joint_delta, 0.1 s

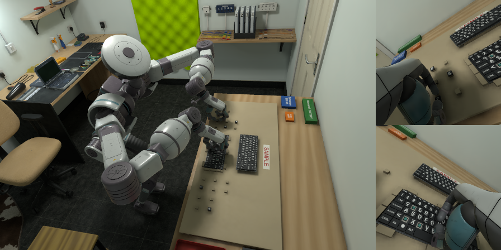R joints 141 60 -102 136 58 -81 86, 631 -184 22, 0 0 -100, 99 -11 0, 0, tips 24 43 134, 27 72 136, 9 55 79. L joints 131 43 -90 136 57 -93 96, 606 56 21, 0 0 -100, -100 -7 0, 5, tips 24 -40 133, 26 -76 135, 9 -55 93. Torso joints 269. Camera 780 -1048 964, -24 72 -65, 97 21 -11

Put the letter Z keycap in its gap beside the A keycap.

R500502500502500500500499t500500499i500500499m500499501 L500498500500500496505495t500495500i500505500m500500500
